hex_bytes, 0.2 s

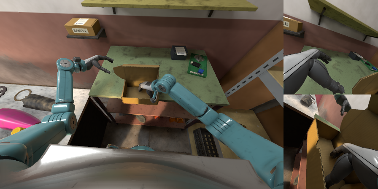R 26 524 340, -1 100 2, -70 -2 72, 88, tips 15 -6 124, 21 98 126, 4 97 125. L -202 403 476, 87 49 0, -2 2 -100, 88, tips 15 5 124, 21 -98 126, 4 -98 125. Base. Head 4 57. Camera 1340, 0 84 54, 100 0 0

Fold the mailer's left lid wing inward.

80080080080080080015E80080080080080080080380C80682572382F8188517CB169800800800800800800800800800800800800800800
